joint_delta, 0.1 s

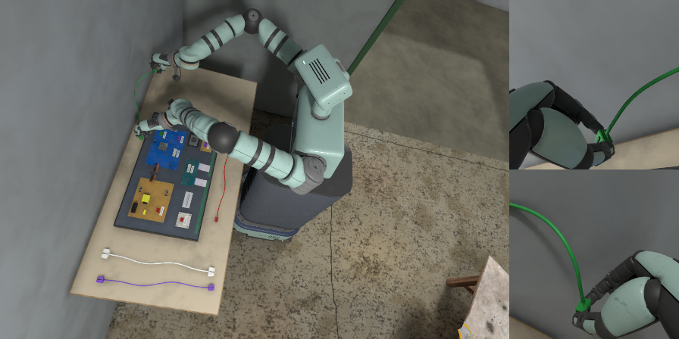R joints 105 53 -101 83 -151 64 -107, 710 -208 949, 29 -7 -95, 93 -22 30, 4, tips 13 29 104, 13 52 105, 5 38 53. L joints 122 27 -127 79 -137 73 -76, 679 103 928, 32 12 -94, -81 -48 -34, 4, tips 13 -29 103, 13 -54 105, 5 -38 52. Torso joints 195. Base. Camera 384 667 1960, -13 -45 -88, -97 -13 21

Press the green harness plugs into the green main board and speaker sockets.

R481542544543449515634496t501515495i503485495m500500500 L503483504542441578678496t501484494i502517494m500500500 B500500500
